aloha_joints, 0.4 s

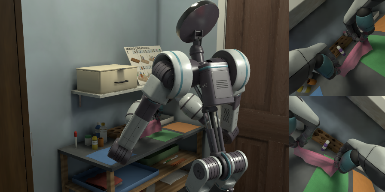R joints 36 20 -24 125 19 -91 16, 612 -72 136, 6 1 -100, 94 35 6, 0, tips 25 57 148, 29 75 153, 7 59 153. L joints 36 25 -36 133 3 -103 44, 552 82 131, 5 3 -100, -100 -5 -5, 1, tips 20 -43 152, 30 -61 154, 6 -69 152. Torso joints 511. Base. Camera -1296 1068 718, 86 -47 -19, -48 -88 0
[0.629, 0.428, -0.627, 2.323, 0.053, -1.793, 0.769, 0.01, 0.020, -0.043, 0.152, 0.030, -0.061, 0.154, 0.006, -0.069, 0.152, 0.628, 0.344, -0.424, 2.184, 0.327, -1.582, 0.275, 0.00, 0.025, 0.057, 0.148, 0.029, 0.075, 0.153, 0.007, 0.059, 0.153, 0.511, 0.000, 0.000, 0.000]

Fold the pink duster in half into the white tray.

[0.712, 0.336, -0.724, 2.221, -0.009, -1.768, 0.759, 0.00, 0.025, -0.077, 0.138, 0.028, -0.038, 0.143, 0.006, -0.064, 0.150, 0.609, 0.400, -0.324, 2.146, 0.374, -1.504, 0.256, 0.00, 0.025, 0.075, 0.140, 0.029, 0.060, 0.148, 0.007, 0.050, 0.148, 0.511, 0.000, 0.000, 0.000]
